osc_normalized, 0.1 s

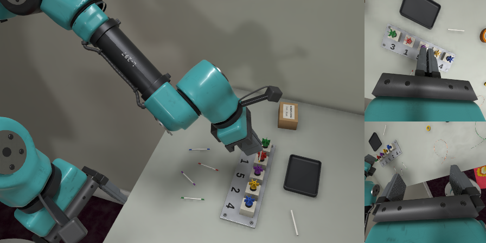R 568 -319 230, 52 3 -85, -56 -74 -37, 94. L 859 -65 117, 57 -7 -82, -13 -99 0, 2. Camera 686 -649 735, 3 73 -68, 100 -4 0

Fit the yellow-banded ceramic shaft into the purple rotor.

[0.000, 0.000, 0.000, 0.000, 0.000, 0.000, -1.00, 0.001, 0.001, -0.025, 0.000, 0.000, 0.000, 0.95]
